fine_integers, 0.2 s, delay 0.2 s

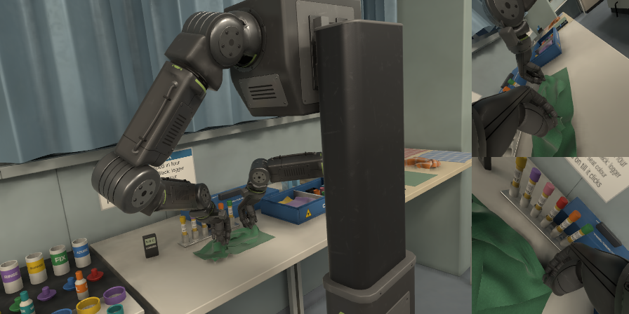R 364 -88 25, -21 0 -98, 98 0 -21, 0, tips 15 37 101, 17 50 105, 3 49 104, -11 46 102, -23 47 92. L 314 65 41, 1 -3 -100, -38 92 -4, 0, tips 12 -37 102, 17 -48 105, 3 -46 104, -11 -43 102, -23 -44 92. Base. Camera -464 632 473, 76 -63 -19, -65 -75 -10
36427,-8818,2544,-21096,-21086,2172,0,1452,3717,10130,1675,5024,10489,328,4901,10424,-1070,4564,10248,-2298,4698,9198,31443,6461,4099,-6061,30755,-565,0,1242,-3743,10226,1728,-4771,10517,293,-4617,10437,-1068,-4261,10243,-2341,-4398,9206,0,0,0

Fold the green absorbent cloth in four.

36445,-8819,2537,-21093,-21084,2171,19,1490,4825,9622,1664,3920,10083,351,4541,10260,-1062,4601,10239,-2305,4692,9199,32135,6669,5135,-6064,30756,-569,58,1478,-5043,9631,1689,-3782,10119,346,-4250,10251,-1068,-4342,10242,-2349,-4458,9204,16,16,-1
